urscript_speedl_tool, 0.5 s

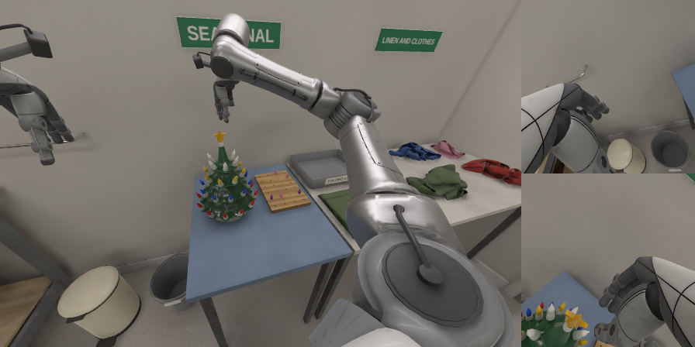R -124 164 608, 0 100 0, -39 0 92, 23, tips 15 31 134, 25 70 135, 7 70 135, -11 43 70. L -405 144 321, 0 100 0, 61 0 -80, 104, tips 9 10 133, 25 -112 135, 6 -113 135, -11 -113 131. Base. Head -37 33. Camera 588, 0 55 84, 100 0 0

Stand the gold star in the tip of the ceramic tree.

speedl(in_tool([-0.202, -0.012, -0.024, 0.00, 0.00, 0.00]), a=5) # right
rq_move(198) # right
set_thumb([0.000, 0.000, 0.000]) # right
set_index([0.000, 0.000, 0.000]) # right
set_middle([0.000, 0.000, 0.000]) # right
set_ring([0.000, 0.000, 0.003]) # right
speedl(in_tool([0.002, 0.001, -0.001, 0.00, 0.00, 0.00]), a=5) # left
rq_move(0) # left
set_thumb([0.000, 0.000, 0.000]) # left
set_index([0.000, 0.000, 0.000]) # left
set_middle([0.000, 0.000, 0.000]) # left
set_ring([0.000, 0.000, 0.000]) # left
set_base([0.000, 0.000, 0.000])
set_head([0.00, 0.00])
